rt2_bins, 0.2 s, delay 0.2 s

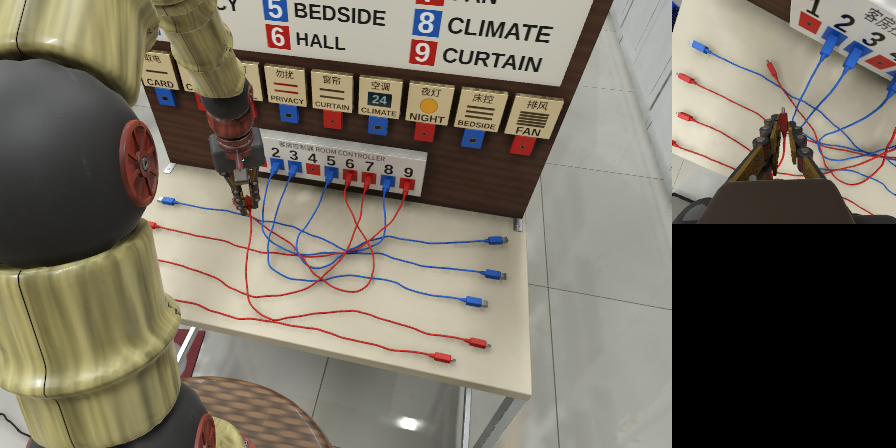R 609 130 121, 10 6 -99, 42 -91 -1, 12. Camera -42 -175 820, 66 12 -74, 17 -99 -1

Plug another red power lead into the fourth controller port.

0 146 106 126 128 128 100 255
